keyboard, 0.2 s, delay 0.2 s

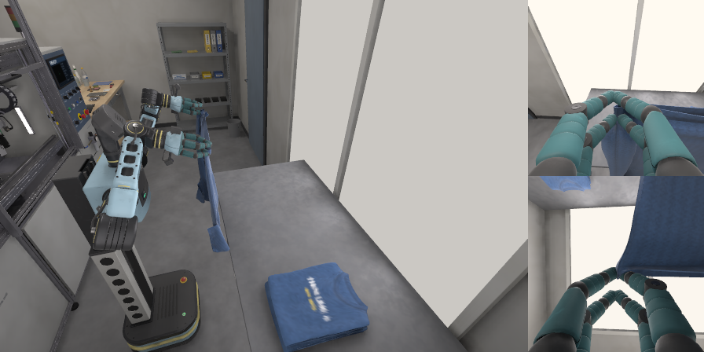R -198 388 748, 92 32 21, -22 0 97, 0, tips 19 -3 131, 19 7 133, -19 3 132, -19 -6 132. L -319 388 1173, 90 33 30, 32 0 -95, 0, tips 18 2 131, 19 -7 133, -19 -5 133, -19 10 132. Base. Camera 1810, 0 56 83, 100 -1 0

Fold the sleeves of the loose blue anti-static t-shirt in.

R> d7 f34 w2 j2 L> d6 f35 w2 k1 j2
